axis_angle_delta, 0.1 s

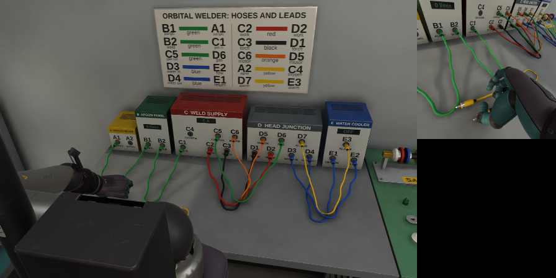R 426 319 40, 33 24 -91, 60 -80 0, 16, tips 17 25 107, 18 68 108, 7 44 74, -10 41 66, -22 39 60. Base. Camera -327 -192 761, 83 21 -53, 21 -98 -5

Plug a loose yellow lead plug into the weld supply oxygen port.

position: 0.1 0.1 -0.2; rotation: 0.80 0.05 0.60 0.2; gripper: 1.6; thumb: 0.0 0.0 0.0; index: 0.0 0.0 0.0; middle: 0.0 0.0 -0.1; little: 0.0 0.0 0.0
base: 0.0 0.0 0.0
